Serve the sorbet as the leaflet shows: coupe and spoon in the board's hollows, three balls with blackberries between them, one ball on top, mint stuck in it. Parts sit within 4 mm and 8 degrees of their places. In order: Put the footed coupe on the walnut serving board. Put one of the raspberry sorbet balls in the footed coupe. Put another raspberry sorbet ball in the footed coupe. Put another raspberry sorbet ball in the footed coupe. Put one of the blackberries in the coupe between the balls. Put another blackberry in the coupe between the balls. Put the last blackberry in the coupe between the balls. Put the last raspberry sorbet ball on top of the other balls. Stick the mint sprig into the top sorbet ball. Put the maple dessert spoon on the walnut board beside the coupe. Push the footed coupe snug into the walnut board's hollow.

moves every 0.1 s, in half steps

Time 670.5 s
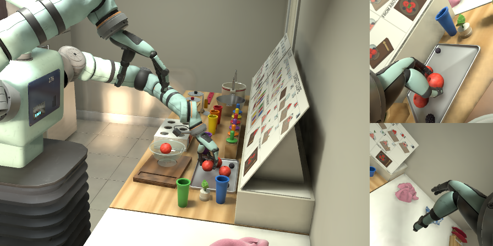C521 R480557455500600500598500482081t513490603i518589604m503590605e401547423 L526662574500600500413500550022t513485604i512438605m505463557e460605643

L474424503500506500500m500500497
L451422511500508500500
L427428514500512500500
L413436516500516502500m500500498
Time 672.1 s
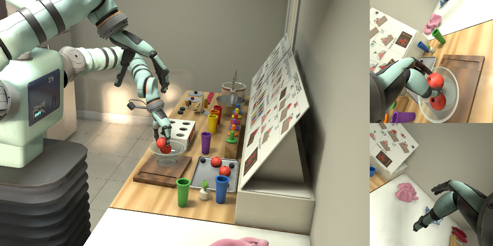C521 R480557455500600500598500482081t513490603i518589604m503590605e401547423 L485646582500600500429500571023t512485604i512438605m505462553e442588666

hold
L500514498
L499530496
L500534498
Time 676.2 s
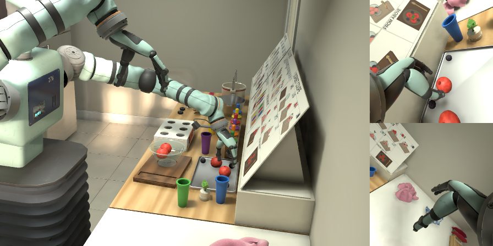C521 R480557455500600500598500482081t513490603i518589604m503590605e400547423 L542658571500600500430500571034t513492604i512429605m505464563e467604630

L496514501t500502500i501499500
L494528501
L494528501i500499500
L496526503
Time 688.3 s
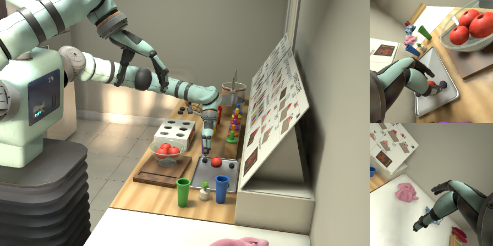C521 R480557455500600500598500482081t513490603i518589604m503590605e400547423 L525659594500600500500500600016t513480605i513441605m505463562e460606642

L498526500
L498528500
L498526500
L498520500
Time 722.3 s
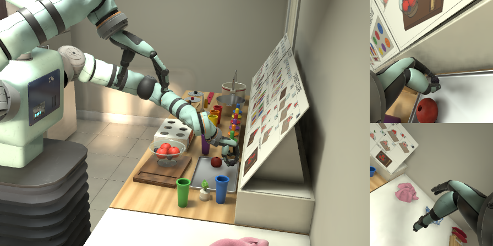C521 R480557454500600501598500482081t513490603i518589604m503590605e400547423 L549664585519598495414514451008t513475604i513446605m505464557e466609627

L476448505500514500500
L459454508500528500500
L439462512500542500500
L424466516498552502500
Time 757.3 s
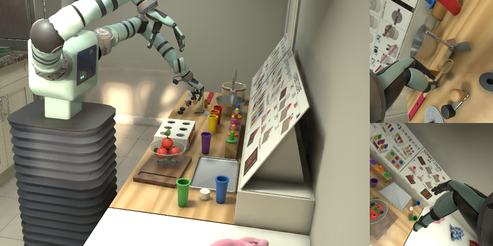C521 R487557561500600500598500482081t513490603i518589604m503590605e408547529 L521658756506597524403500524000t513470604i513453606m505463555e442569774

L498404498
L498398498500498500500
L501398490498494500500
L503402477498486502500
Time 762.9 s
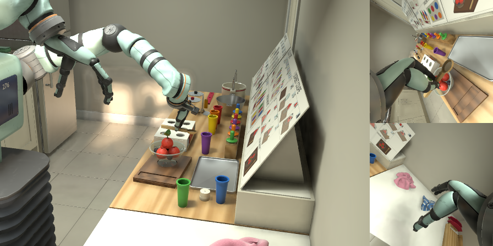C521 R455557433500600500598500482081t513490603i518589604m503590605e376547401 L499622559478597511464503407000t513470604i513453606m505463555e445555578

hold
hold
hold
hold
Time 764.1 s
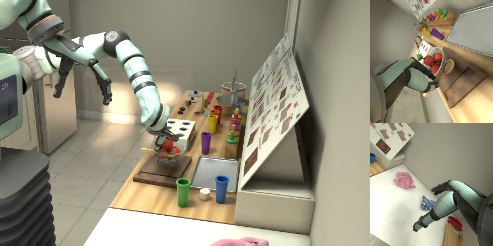C521 R455557433500600501598500482081t513490603i518589604m503590605e376547401 L482645558479597512473507404000t512470604i513453606m505463555e447560577

L493568509
L497556508500498500500
L499542506
L499532506
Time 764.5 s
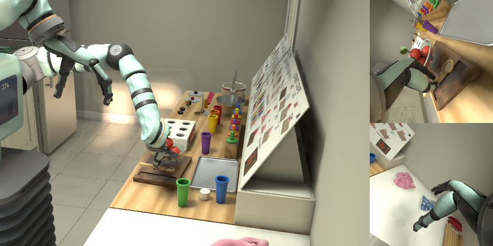C521 R455557433500600501598500482081t513490603i518589604m503590605e376547401 L482659559478597513474507404000t512470604i513453606m505463555e449570575

L499516504
hold
hold
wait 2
L499498504
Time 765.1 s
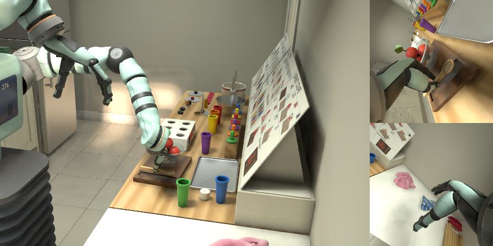C521 R455557433500600501598500482081t513490603i518589604m503590605e376547401 L482661560479597512474507404000t512470604i513453606m505463555e449571575

hold
hold
hold
L498506502498498500500
L498518502498496500500
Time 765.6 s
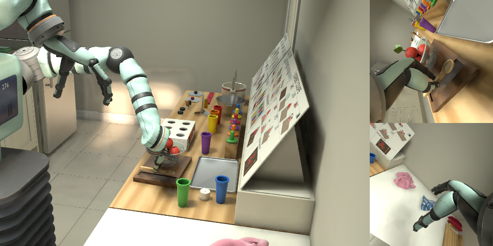C521 R455557433500600501598500482081t513490603i518589604m503590605e376547401 L482662560478597512475506403000t512470604i513453606m505463555e449572575

L498520502
L498516502500498498500
hold
L498500502
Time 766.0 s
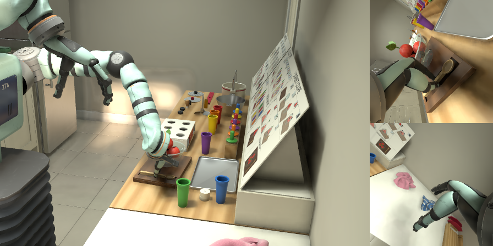C521 R455557433500600501598500482081t513490603i518589604m503590605e376547401 L482666560479597511477506403000t512470604i513453606m505463555e449575575

hold
hold
Lt501494499i501506498
Lt500498500i500502500
L498496500t500501500i500499500
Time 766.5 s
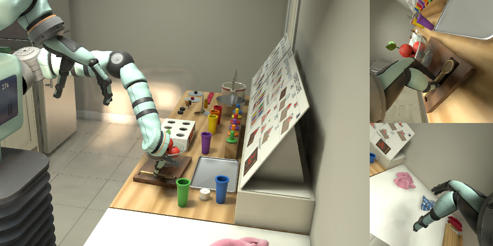C521 R455557433500600501598500482081t513490603i518589604m503590605e376547401 L482666560479597511477506403000t512470605i513453606m505463555e449575575

Li500499500
Lt500502499i500498499
Lt500503500i500498500
Lt500507500i499493499m500500501
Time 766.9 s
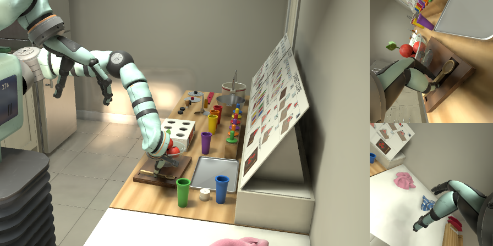C521 R455557433500600501598500482081t513490603i518589604m503590605e376547401 L482666560479597511477506403002t512471604i513451606m505463555e449575575

Lt500514500i499487499m500501503
L498498502t501522500i499479499m500502504
Lt501530499i500476499m500500505
Lt502534498i500486500m500499505
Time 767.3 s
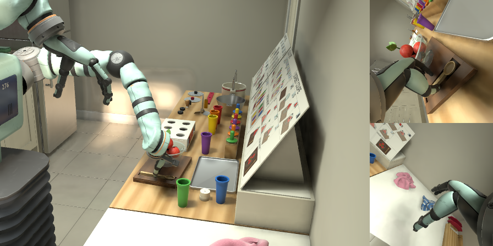C521 R455557433500600500598500482081t513490603i518589604m503590605e376547401 L482666561479597511477506403018t512478603i512432605m505465558e449575575

Lt502535497i500494500
Lt501532497i500499501
Lt500529496
Lt501525496
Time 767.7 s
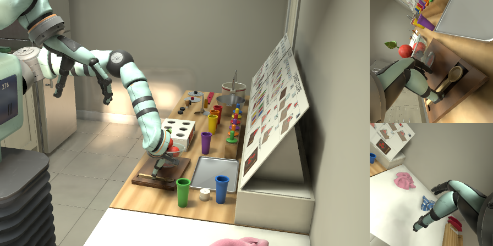C521 R455557433500600500598500482081t513490603i518589604m503590605e376547401 L482665561479597511477506403037t512495604i513427605m505463562e449575575

Lt505524495
L493500495t505521495
Lt505518495
L497496494t505513496
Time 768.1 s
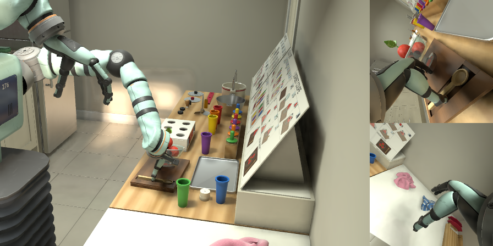C521 R455557433500600500598500482081t513490603i518589604m503590605e376547401 L482665561479597511476506403047t514505603i513427606m505463562e449575575

L497492496t504507497
L498484498500500500500t500495502
L495468497t496485504
L494452489t496485504
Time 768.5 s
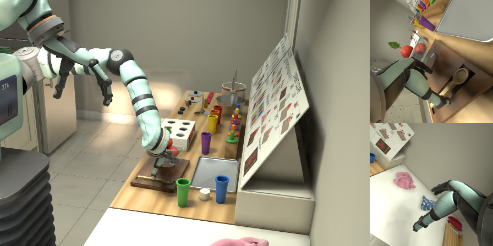C521 R455557432500600501598500482081t513490603i518589604m503590605e376547401 L482662559479597511476506403049t516506603i513427606m505463562e449572575

L491436481500504500500t497488502
L491422477500508500500
L491414475500514502500
L493414477500520502500
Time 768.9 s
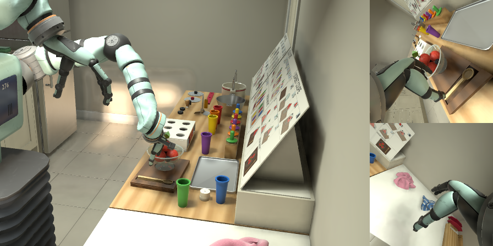C521 R455557433500600501598500482081t513490603i518589604m503590605e376547401 L480646554480597512470506405038t513495605i513427605m505463562e447560574

L493422481500520500500
L494432485500518500500e487462508
L494444489500516500500
L495458493500514502500
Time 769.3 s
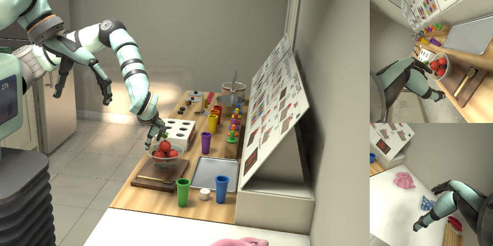C521 R455557433500600501598500482081t513490603i518589604m503590605e376547401 L479631550482597515457506410037t513495605i513427605m505463562e443550576

L497476496
L498490500500502500500
hold
hold
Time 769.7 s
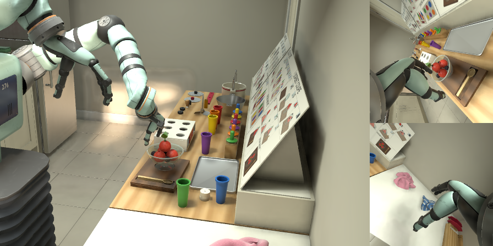C521 R455557433500600501598500482081t513490603i518589604m503590605e376547401 L479628549482597516453506412037t513495605i513427605m505463562e443548576

L498498502
hold
hold
hold
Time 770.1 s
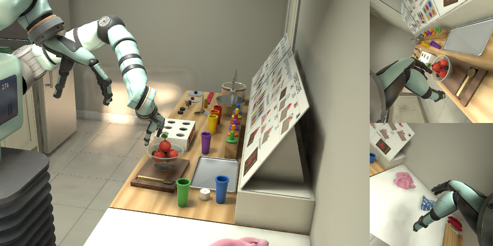C521 R455557433500600501598500482081t513490603i518589604m503590605e376547401 L479628549482597516454506412037t513495605i513427605m505463562e443548576

hold
hold
hold
L507492523493496507500t500501500
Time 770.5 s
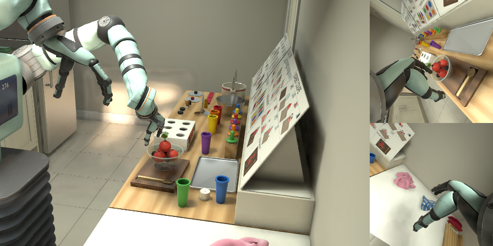C521 R455557433500600501598500482081t513490603i518589604m503590605e376547401 L479629549482597516454506412037t513495605i513427605m505463562e443548576

L518484544486492514500t500496500i500506500
L524482557480490517500t500490500i500511500
L527482565476488519500t500490500i500511500
L527484569475488522500t500490500
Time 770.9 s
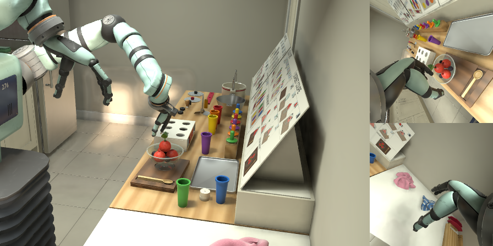C521 R455557433500600501598500482081t513490603i518589604m503590605e376547401 L484625560469595500461487409026t513488605i513435606m505463562e443549589

L527486569474488520500t500496500i500505500
L527490567474488518500i500505499
L527496567474490518500i500503500
L524498561476492515500t500499500i500502500
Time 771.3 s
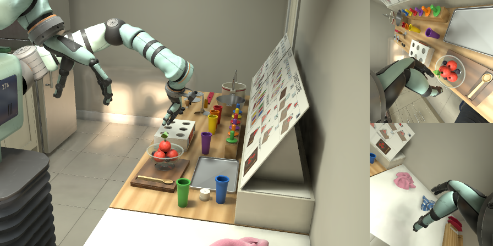C521 R455557433500600501598500482081t513490603i518589604m503590605e376547401 L490623574456587478472464411019t513483605i513441605m505463562e442554601

L522500556478492513500t500494499i500505499m500500499
L516500544481494511500t500498500i500501500m500500501
L511500533487496508500t500498500i500499500
L504498518492498503500m500500501
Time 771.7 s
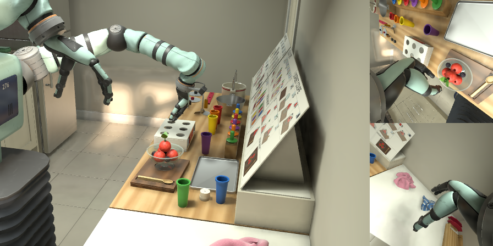C521 R455557433500600500598500482081t513490603i518589604m503590605e376547401 L494624583450579464480449416015t513481605i513443605m505463562e442560605

hold
hold
hold
hold
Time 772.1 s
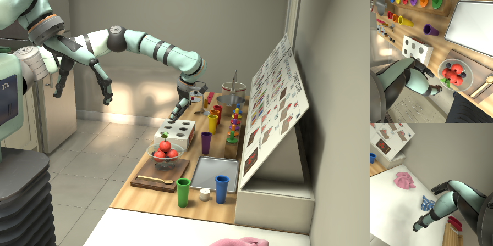C521 R455557433500600501598500482081t513490603i518589604m503590605e376547401 L494624584450578463480448417016t513480605i513441605m505463563e442560606

hold
hold
L496498499
hold
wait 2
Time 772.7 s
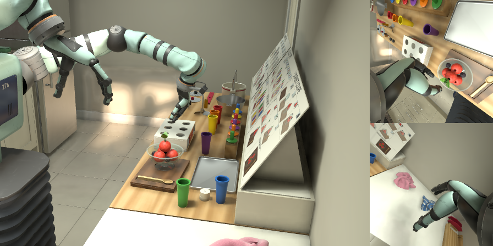C521 R455557433500600500598500482081t513490603i518589604m503590605e376547401 L494624583450578463480448417016t513480605i513441605m505463563e442560606

L496512519
L495526537
L493540551
L490550562
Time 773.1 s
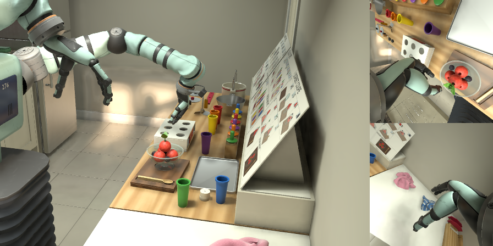C521 R455557433500600501598500482081t513490603i518589604m503590605e376547401 L494630590450578463480448417016t513480605i513441605m505463563e442563610

L489556566
L490558562
L492560543
L493558525
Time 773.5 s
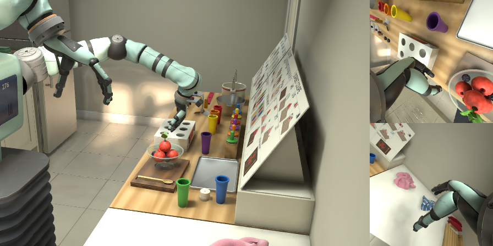C521 R455557433500600500598500482081t513490603i518589604m503590605e376547401 L492643603449578463481448417016t513480605i513441605m505463563e440571616

L495550509
L498540500
L497530494
L497518492
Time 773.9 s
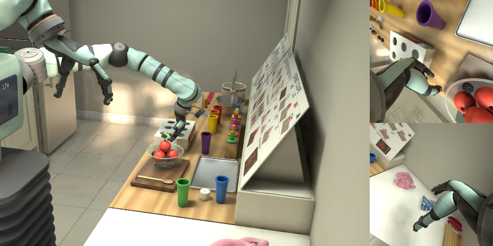C521 R455557433500600500598500482081t513490603i518589604m503590605e376547401 L492653604449578463481448417016t513480605i513441605m505463563e441576615

L497506492
L497498494
L495496495
L495496495
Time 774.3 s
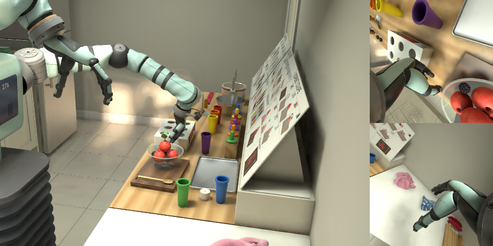C521 R455557433500600500598500482081t513490603i518589604m503590605e376547401 L492654602450578463480448417016t513480605i513441605m505463563e442577615

L497496496
L497496496
L497498494
hold
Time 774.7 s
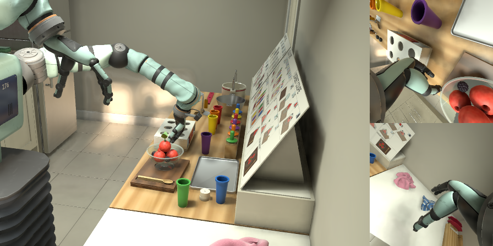C521 R455557433500600500598500482081t513490603i518589604m503590605e376547401 L492654601450578463480448417015t512479604i513441605m505463563e442577614

L497496496
Lt501502500
hold
Lt501504500
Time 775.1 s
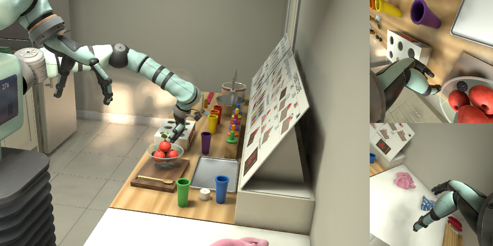C521 R455557433500600500598500482081t513490603i518589604m503590605e376547401 L492654601450578463480448417014t513478604i513441605m505463563e442577614

Lt500504500
L496498499
L495498497t500504501
L497496494
